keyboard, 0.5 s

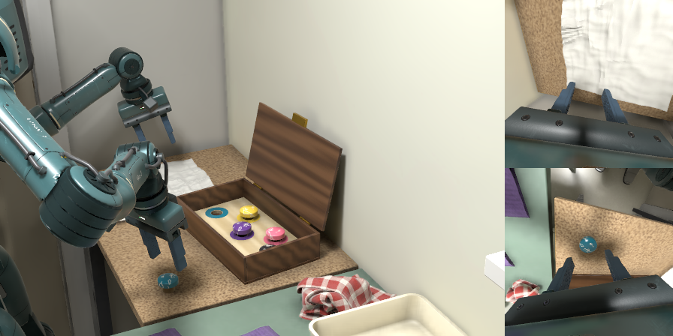R -175 770 1280, 14 98 16, -75 0 66, 58. L -238 761 1775, 26 96 12, -94 28 -19, 50. Base. Camera 841, -1 43 91, 100 3 0

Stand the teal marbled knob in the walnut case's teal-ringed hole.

R> a1 f41 w1
